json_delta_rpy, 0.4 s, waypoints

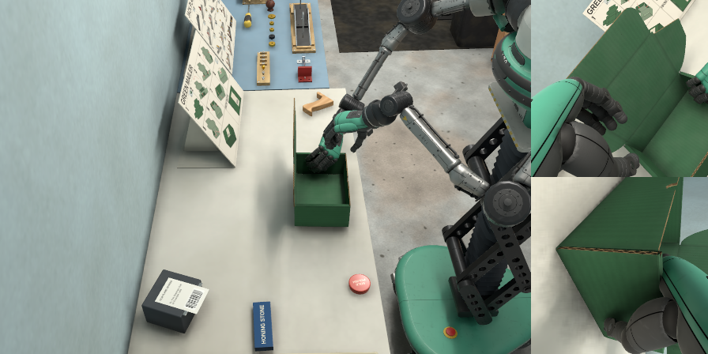R 551 -118 833, 67 2 -74, -1 100 2, 4, tips 16 36 124, 21 56 124, 4 55 125, -12 54 121, -27 54 109. L 488 66 1080, 10 -5 -99, -87 48 -11, 36, tips 15 -21 124, 21 -72 125, 4 -72 125, -12 -73 122, -28 -75 109. Base. Camera 661 1236 2085, 2 -72 -69, -100 0 -4

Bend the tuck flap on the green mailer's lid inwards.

{"right": {"position": {"x": 10.5, "y": -0.4, "z": -1.2}, "rotation": {"roll": -0.2, "pitch": -0.4, "yaw": 0.6}, "grip": 0.00, "thumb": {"thumb_x": 0.0, "thumb_y": 18.0, "thumb_z": -7.0}, "index": {"index_x": -0.4, "index_y": -7.1, "index_z": -2.8}, "middle": {"middle_x": 0.2, "middle_y": -4.8, "middle_z": -2.1}, "ring": {"ring_x": 0.3, "ring_y": -2.7, "ring_z": -1.1}, "little": {"little_x": 0.6, "little_y": -0.1, "little_z": 0.4}}, "left": {"position": {"x": 103.2, "y": -30.1, "z": 59.6}, "rotation": {"roll": -7.3, "pitch": -7.3, "yaw": 27.3}, "grip": 0.38, "thumb": {"thumb_x": 0.1, "thumb_y": 0.3, "thumb_z": -0.2}, "index": {"index_x": 0.0, "index_y": -0.2, "index_z": 0.0}, "middle": {"middle_x": -0.2, "middle_y": -0.4, "middle_z": 0.0}, "little": {"little_x": 0.1, "little_y": -0.5, "little_z": 0.0}}}
